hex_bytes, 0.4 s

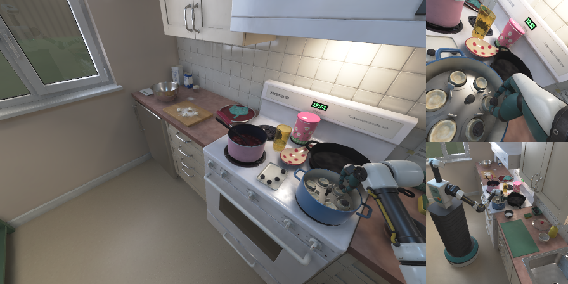R 520 552 414, 0 100 0, 20 0 98, 10, tips 15 28 125, 16 63 126, 6 44 69, -10 41 61, -21 40 56. Base. Head 2 38. Camera 1564, 0 62 79, 100 0 0

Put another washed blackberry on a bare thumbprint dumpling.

800806866800800800DB27F879480D7F686881080080080080280680D800800800800800800800800
